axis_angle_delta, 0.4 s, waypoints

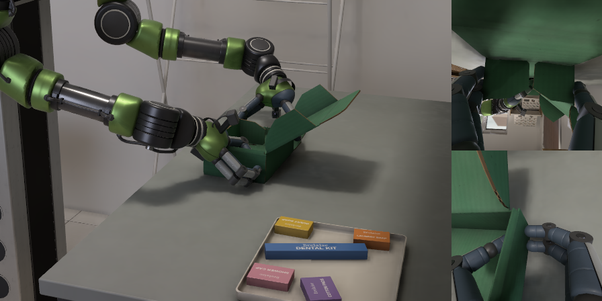R 468 -102 19, 79 15 -59, 7 -98 -17, 17, tips 0 -28 128, 12 6 130, -12 6 129. L 440 104 36, -7 -83 -56, 99 -10 2, 126, tips 0 78 143, 12 -65 145, -12 -68 149. Base. Camera 702 -1410 558, -21 91 -35, 97 23 2

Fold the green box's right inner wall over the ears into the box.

right position: -0.2 0.2 -1.1; rotation: -0.07 -0.99 0.13 4.5; gripper: 0.2; thumb: 0.0 1.4 -0.7; index: 0.0 -1.1 -0.7; middle: 0.0 -1.1 -0.7
left position: 0.1 -0.1 -0.1; rotation: 0.93 0.00 -0.36 0.4; gripper: 11.2; thumb: 0.0 -1.3 0.5; index: 0.0 1.9 0.2; middle: 0.0 0.4 0.1
base: 0.0 0.0 0.0
